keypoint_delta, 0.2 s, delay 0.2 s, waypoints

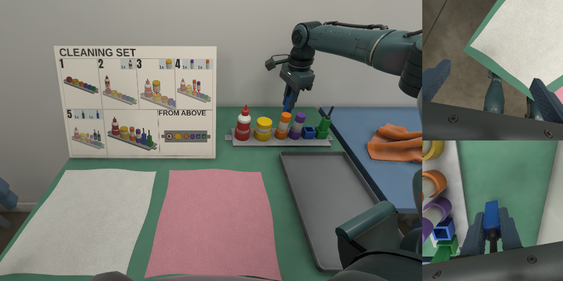R 257 361 585, 2 100 0, -20 1 98, 19. L -359 271 143, 0 100 0, 91 0 42, 110. Base. Head -25 42. Camera 435, 0 67 74, 100 0 0

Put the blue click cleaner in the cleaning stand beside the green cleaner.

R500453500499499510502499490 L500500500 B500500500
